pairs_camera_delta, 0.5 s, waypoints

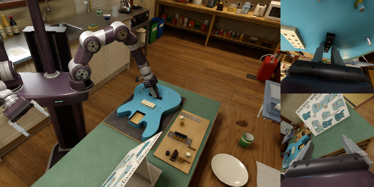R -429 127 761, 75 65 4, -60 71 -37, 94. L 105 6 1235, 39 86 33, 52 -50 69, 28. Base. Camera 1684, 6 -79 -61

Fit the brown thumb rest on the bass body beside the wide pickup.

R: position x=+0 y=+0 z=+0 rotation rx=+0.1 ry=+0.0 rz=+0.0 | L: position x=+16 y=-25 z=-41 | base forward=+0 left=+0 turn_left=+0.0
